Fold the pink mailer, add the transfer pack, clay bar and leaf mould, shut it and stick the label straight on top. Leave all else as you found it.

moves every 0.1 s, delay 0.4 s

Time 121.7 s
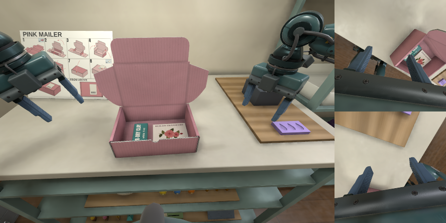C539 R572567334500600500553500415080e621529279 L434555323525596516580471553075e373536266

R549505506500520500500
R532503504500513500500
hold
hold
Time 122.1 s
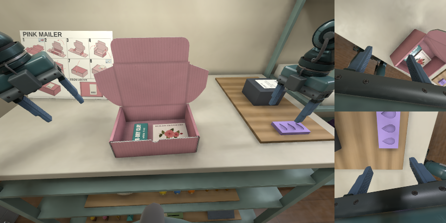C539 R594570337500600500524500403080e626532271 L434555323525596516580471553075e373536266

hold
hold
hold
R500517500500500500497
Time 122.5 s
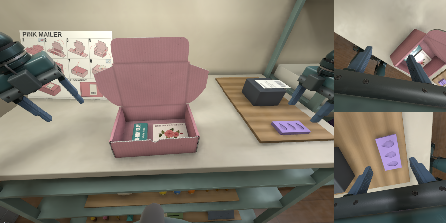C539 R608571338499600500505500400080e627534268 L434555323525596516580471553075e373536266

R501533500
R501539499500501500500
R500533499e502503494
R500525500
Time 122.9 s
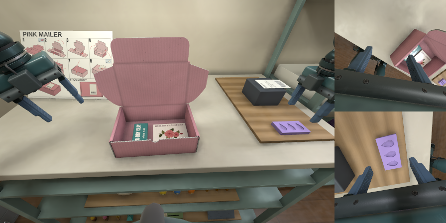C539 R608572339500600500505500400080e627534268 L434555323525596516580471553075e373536266

R500517500
R500510500
hold
R500500500
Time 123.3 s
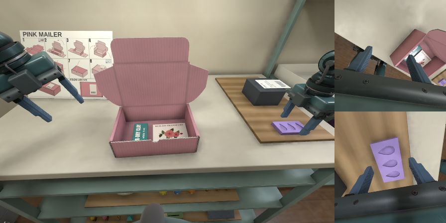C539 R608587338500600500504500400077e628537266 L434555323525596516580471553075e373536266

R500500500500500500472
hold
hold
hold
hold
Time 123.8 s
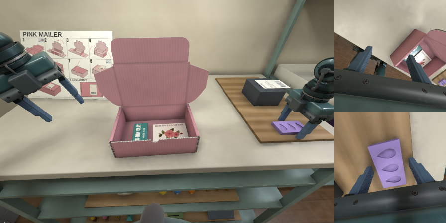C539 R608590338500600500505500400077e628537266 L434556323525596516580471553075e373536266

hold
R500498500
R500491500500500500495
R500480500
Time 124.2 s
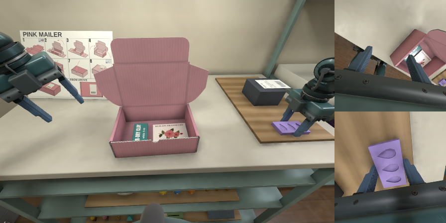C539 R608590338500600500504500400054e628537266 L434556323525596515580471553075e373536266

R499470500
R499462500
R500459500
R500460500
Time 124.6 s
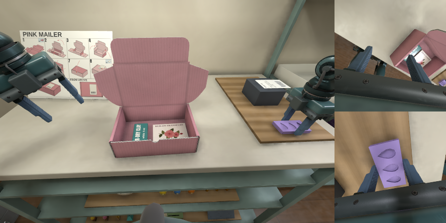C539 R608588338500600500504500400052e628537266 L434556323524596515580471553075e373536266

R500474500
R500490500
hold
hold
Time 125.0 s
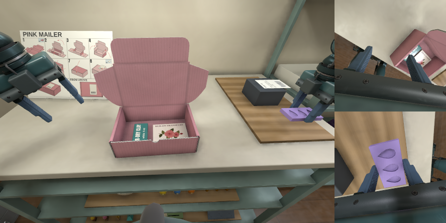C539 R608572338500600500504500400052e628534267 L434556323524596515580471553075e373536266

R478499497500491500500
R455498495500482500500
R443497494500477499500e493493513
R444498494500477500500e491491516
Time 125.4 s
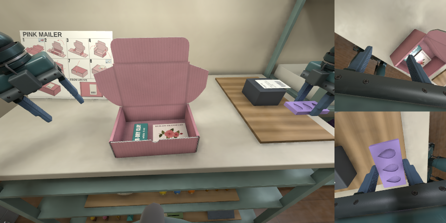C539 R608568338500600500505500400052e627533268 L434556323524596515580471553075e373536266

R445497493500478501500e489491518
R444497493500478501500
R444497494500478500500
R444498494500477500500
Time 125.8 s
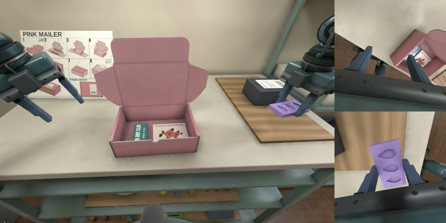C539 R590567336501600500529500404052e625531271 L434555323524596515580471553075e373536266

R444499495499477500500
R445499496499477501500
R444500498500476501500e470490529
R444501499500476501500e467489528
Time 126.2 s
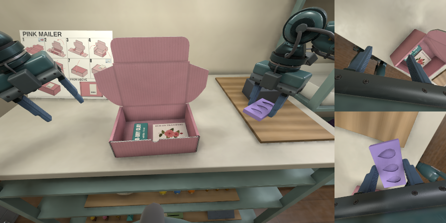C539 R567565334501600500558500419052e620527280 L434555323524596515580471553075e373536266

R444502501500475500500
R445503502500475500500
R445504502500475500500
R444503502500475501500
